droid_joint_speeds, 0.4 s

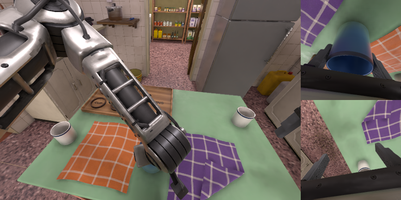R joints 137 81 -122 123 -77 98 -130, 330 -340 198, 0 0 -100, 15 99 0, 110. L joints 109 3 -117 129 77 -78 153, 293 37 67, 35 17 -92, -44 90 0, 84. Torso joints 371. Base. Camera 123 14 451, 74 13 -67, 17 -99 0

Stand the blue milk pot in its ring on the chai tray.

[0.00, 0.00, 0.00, 0.00, 0.00, 0.00, 0.00, 0.00, 0.32, 0.36, 0.34, 0.07, 0.44, -0.13, -0.41, 0.33, 0.000, 0.000, 0.000, 0.000]
